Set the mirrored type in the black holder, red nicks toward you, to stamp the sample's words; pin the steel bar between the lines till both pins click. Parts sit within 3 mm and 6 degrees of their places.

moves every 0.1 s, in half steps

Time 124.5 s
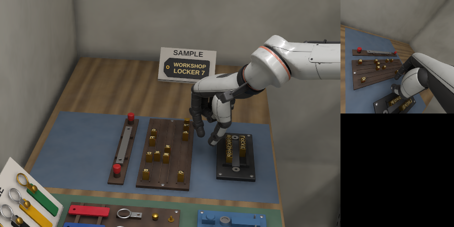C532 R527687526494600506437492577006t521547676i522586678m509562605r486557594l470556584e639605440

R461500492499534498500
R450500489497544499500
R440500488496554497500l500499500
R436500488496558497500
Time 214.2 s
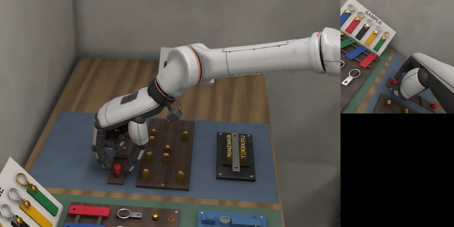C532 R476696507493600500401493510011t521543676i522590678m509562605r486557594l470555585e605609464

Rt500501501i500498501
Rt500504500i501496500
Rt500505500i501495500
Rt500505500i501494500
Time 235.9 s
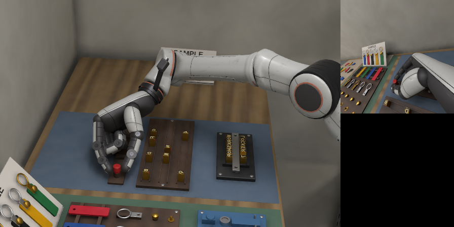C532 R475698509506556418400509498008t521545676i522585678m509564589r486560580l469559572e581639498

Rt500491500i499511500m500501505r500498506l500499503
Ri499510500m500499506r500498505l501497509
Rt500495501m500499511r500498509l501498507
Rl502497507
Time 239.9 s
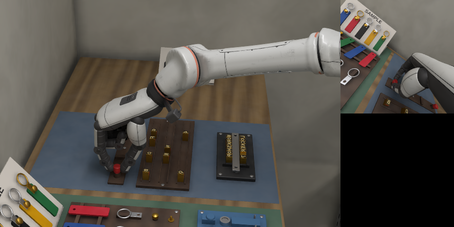C532 R475697508494600500401494510000t521550676i524582677m509562595r486557585l470557576e604609464

R501490497
R503470496m500500496r499501497l500501497
R521456500
R552454503t506538483m500501497r500502498l500501498
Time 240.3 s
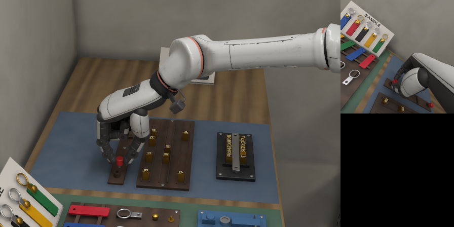C532 R479690508494600500401494510000t521550676i524582677m509562591r486558581l469558573e607608463

R582466507
R599486508m500502498r500502499l500501499
R606500509
R606502509
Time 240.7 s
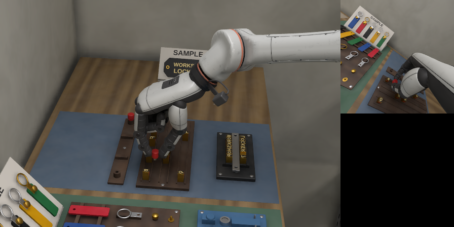C532 R500687510492600500401492510001t521550675i524582677m509564589r486560580l469559572e623604457

R609500510
R609500510
R606502509
R606502509
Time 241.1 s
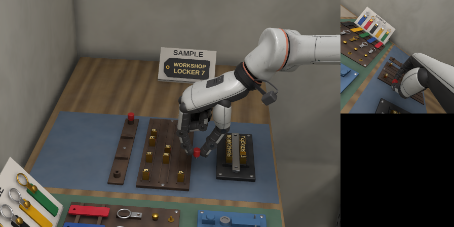C532 R523687512492600500401492510001t521550675i524582677m509564589r486560580l469559572e637603447

R606504509
R603506511
R580516508
R545530502
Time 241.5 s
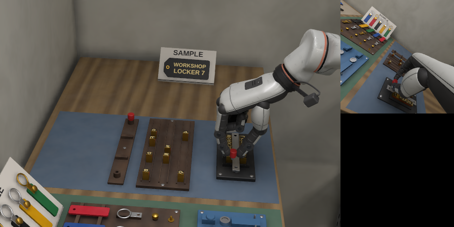C532 R542689514492600500401492510001t521550675i524582677m509564589r486560580l469559572e645605436

R519532501t507537484i506463482r499501499
hold
R503502498
hold
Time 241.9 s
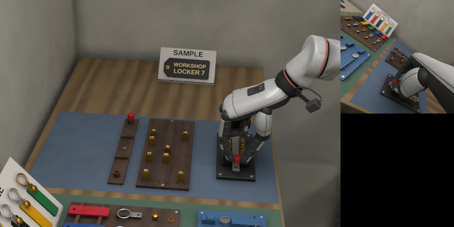C532 R544692514493600500401493510001t524550676i523582677m509564589r485561579l469560572e645605436

R501500497
R502502499502500499500
R502504499503500496500
R502506499503500496500
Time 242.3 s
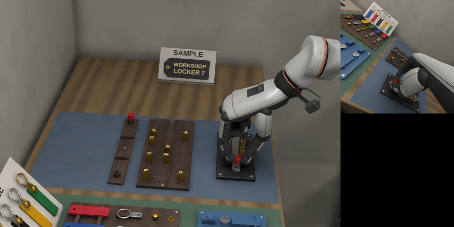C532 R544693514495600500401495510001t524550676i523582677m509564589r485561579l469560572e645605436

R500506500
R501506497
R501506497t503537484
R501508497
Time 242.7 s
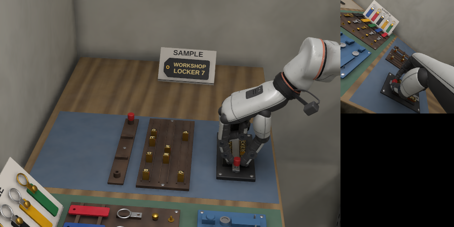C532 R544694514495600501401495510001t524550676i523582677m509564589r485561579l469560572e644605437

R503508496
R503508496
hold
hold
R501502497
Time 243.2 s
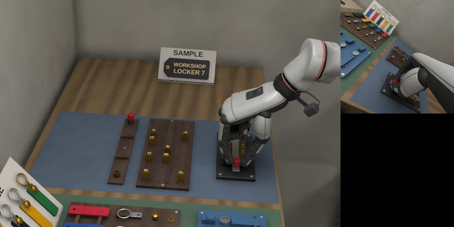C532 R544695514495600501401495510001t524550676i523582677m509564589r485561579l469560572e644605437

R501498497
R499498498t502537483
hold
R501502497
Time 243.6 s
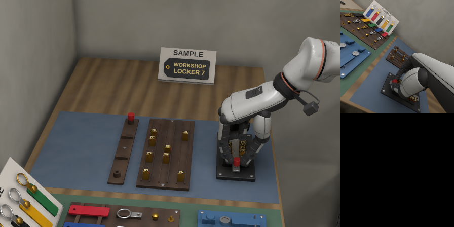C532 R544694514495600501401495510001t524550675i523582677m509564589r485561579l469560572e644605437

R501504497
R502506499
R502508499t501537484
R501508497
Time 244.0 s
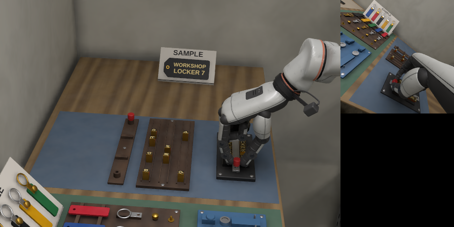C532 R544695514495600501401495510001t524550675i523582677m509564589r485561579l469560572e644605437

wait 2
R501508497
R501510497
R501512497
R501514497
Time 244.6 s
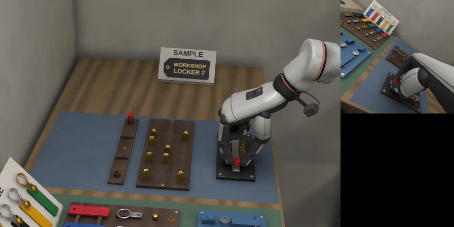C532 R544695514495600501401495510001t523550675i523582677m509564589r485561579l469560572e644605437

hold
hold
R501514497
R501518497
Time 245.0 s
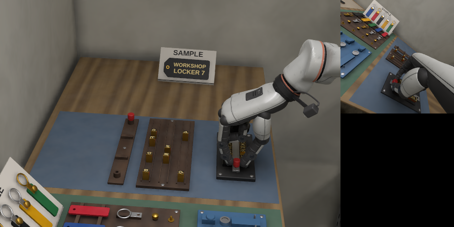C532 R544695514495600501401495510001t523550675i523582677m509564589r485561579l469560572e644605437

R503520496
R502522495
R502524495
R501520497
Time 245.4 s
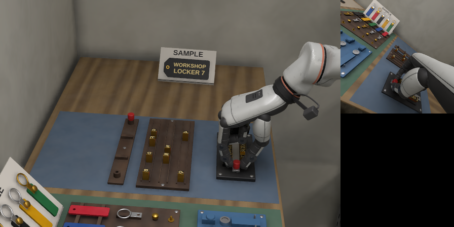C532 R544696514495600501401495510001t523550675i523582677m509564589r485561579l469560572e644605437

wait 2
R501514497
R501508497
R501504497
R502500499
R502498499
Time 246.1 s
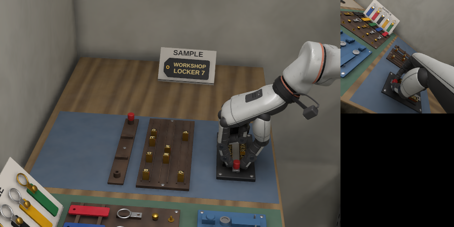C532 R544696514495600501401495510001t523550675i523582677m509564589r485561579l469560572e644605437

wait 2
R502498499t501519494i503480493
Rt499500500i500499500
Rt500499500i500501500
Rt500499500i500501500
Rt500499499i500501499
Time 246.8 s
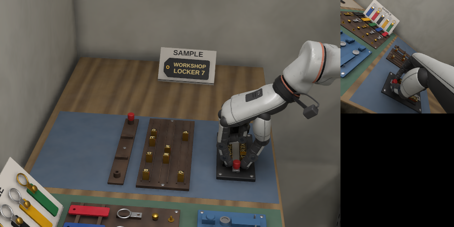C532 R544696514495600501401495510005t523548676i522584678m509564589r485561579l469560572e644605437

R501498497t500499499i500501499
hold
Ri500501500
R499488498t499492501i499508501m500499506r500498505l501497503
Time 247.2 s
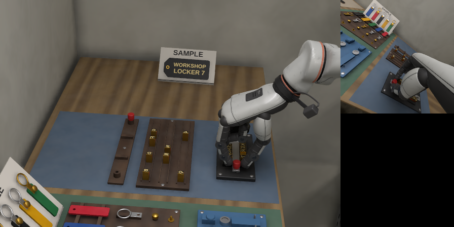C532 R544696514495600501401495510006t523547675i523585677m509564589r485561579l469560572e644605437

R497466499t499489501i499511501l500498504
R480458514t499491501m500498511r501496506l500497508
R452470536t499495501m500500506r501498507l500500505
R429488554m499501506r500499506l501500503
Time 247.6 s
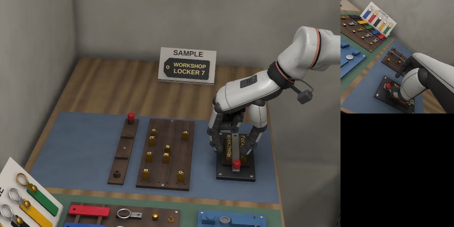C532 R539689519495600501401495510021t522536676i522596678m509562599r486557587l468556580e641604441

R423496559i500501500m499500503r499501505l501500502
R423498559m500500503r500500503l501500502
R423500559500500504500m500500503r500500503l500500502
R423500559m500500503l500500502
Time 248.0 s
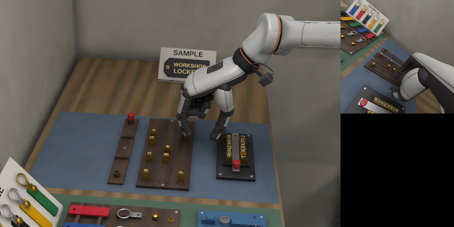C532 R522688533496600500401496510023t522535677i522598678m509562603r486557593l469557582e626604458

R423500559
R420498561
R420500561m500500501l501499501
R422500560
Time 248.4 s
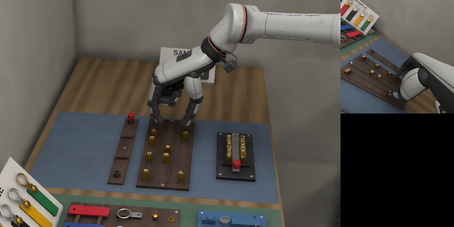C532 R504688547496600500401496509023t522535677i522598678m509562605r486557594l469556584e612609474

R422498560501502506500l501499501
R423498559
R425500558
R435504548
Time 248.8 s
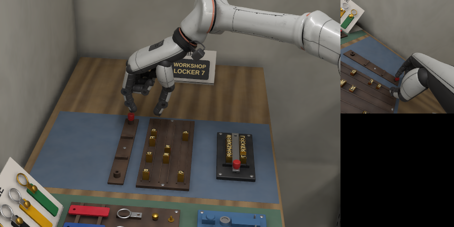C532 R489688559495600499401495510023t522535677i522598678m509562605r486557594l470555584e597620488

R452508536
R471508521
R490504506
hold
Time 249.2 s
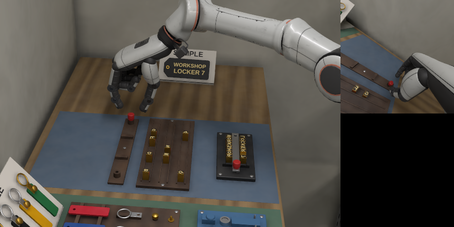C532 R480690566494600499401494510023t522536677i522598678m509562605r486557594l470555584e591627494

hold
hold
R500512496
R501526493t500503500i500497500
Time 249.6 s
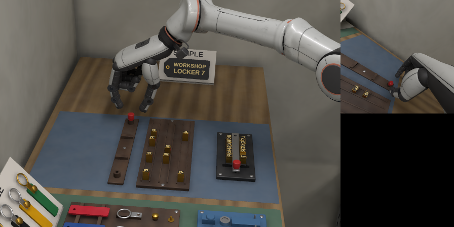C532 R480691566493600500401493510023t522535677i522598678m509562605r486557594l470555584e591627493

R500528491t500506500i500492500
R501518493i500495500
R502510495t500505500i500495500
R503506496t500504500i500495500
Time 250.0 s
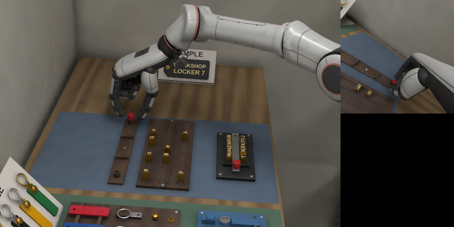C532 R480696565493600500401493510014t522542677i522592678m509562605r486557594l470555584e591626493

Rt500503499i500495499
Rt501514496i502485496m500500497r500501497l500501497
R501500497t499504500i500497500m499500500r500500501l501500500
Rt499497501i499503501m500500501r500500501l500500501
